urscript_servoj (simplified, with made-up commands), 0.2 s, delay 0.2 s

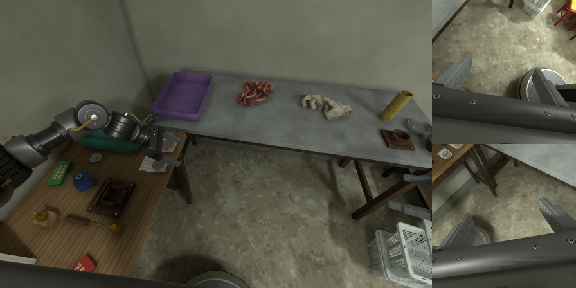R joints -37 67 42 116 -58 17 -121, 405 -458 281, 54 59 -60, 72 -69 -3, 110. L joints 52 47 -57 97 -59 4 -131, 542 196 190, 16 -69 -70, -97 -23 0, 100. Torso joints 855. Base. Head 6 50. Camera 128 7 747, 64 7 -77, 10 -99 0
right: servoj([-0.6383, 1.1752, 0.7398, 2.0283, -1.0120, 0.2942, -2.1200])
right: rq_move(0)
left: servoj([0.9052, 0.8288, -0.9953, 1.6878, -1.0366, 0.0730, -2.2778])
left: rq_move(24)
set_torso([0.855])
set_base([0.000, 0.000, 0.0000])
set_head([0.1044, 0.8742])

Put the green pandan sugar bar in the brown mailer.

right: servoj([-0.6379, 1.1760, 0.7379, 2.0251, -1.0112, 0.2957, -2.1218])
left: servoj([0.7174, 1.0537, -0.8678, 1.8500, -0.8241, 0.0306, -2.1397])
left: rq_move(55)
set_base([0.000, 0.000, 0.0006])
set_head([0.1022, 0.8739])
